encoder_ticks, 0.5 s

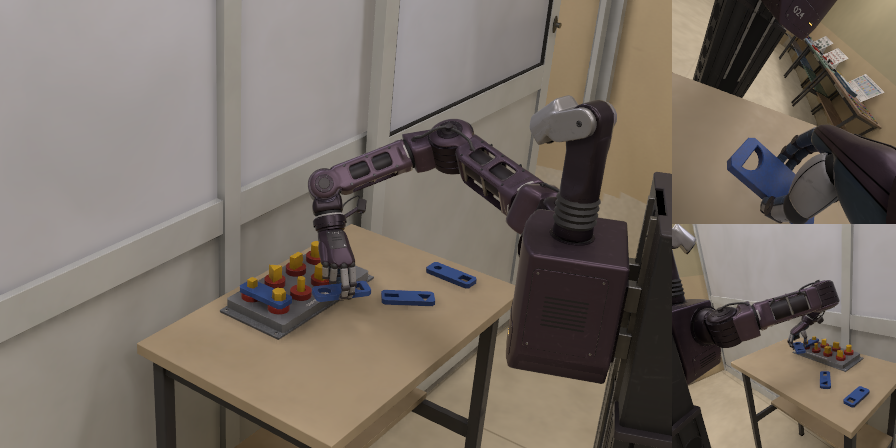R joints 105 49 -124 82 142 -77 -106, 456 -218 92, -1 0 -100, -52 85 0, 37, tips 13 15 105, 20 64 106, 5 64 105, -8 33 49, -18 35 44. Torso joints 602. Base. Camera 111 1399 1051, 20 -87 -44, -97 -24 5
3245,2609,637,2981,3660,1176,846,37,13,15,105,20,64,106,5,64,105,-8,33,49,-18,35,44,602,0,0,2048

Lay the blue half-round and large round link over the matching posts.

3236,2693,632,2723,3715,1172,949,22,15,37,100,19,52,104,5,52,102,-9,35,47,-18,36,43,601,0,0,2048
